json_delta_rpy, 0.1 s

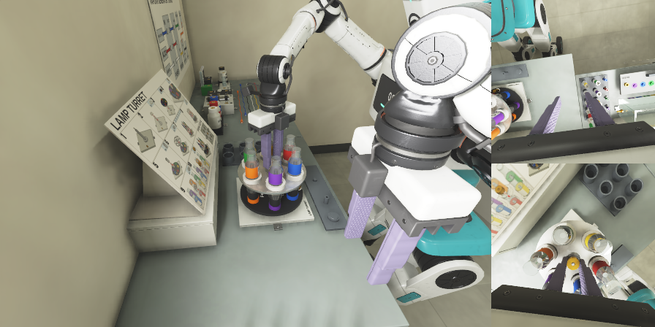R 436 10 148, -1 1 -100, -73 -68 0, 28. L 313 368 246, 0 0 -100, -15 99 0, 60. Base. Camera 452 576 547, 9 -81 -58, -100 -7 -5

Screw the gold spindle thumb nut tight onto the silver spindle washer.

{"right": {"rotation": {"roll": 0.0, "pitch": -0.2, "yaw": -11.5}, "grip": 0.00}}
